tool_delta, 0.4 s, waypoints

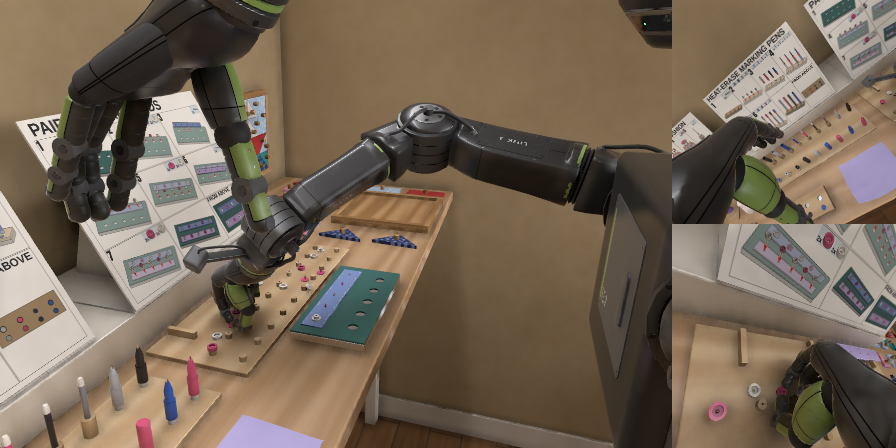R -159 431 712, 0 100 0, -61 0 79, 2, tips 18 34 106, 18 57 108, 6 44 66, -10 41 60, -21 40 54. L -105 108 334, 0 100 0, 94 0 -33, 96, tips 15 12 123, 21 -106 124, 4 -106 125, -13 -107 122, -28 -104 102. Base. Camera 435, 0 34 94, 100 0 0

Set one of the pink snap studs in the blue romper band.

R489497468500500500498t500503499i500498499m500500500r500500500l500500500 L500500500 B500500500
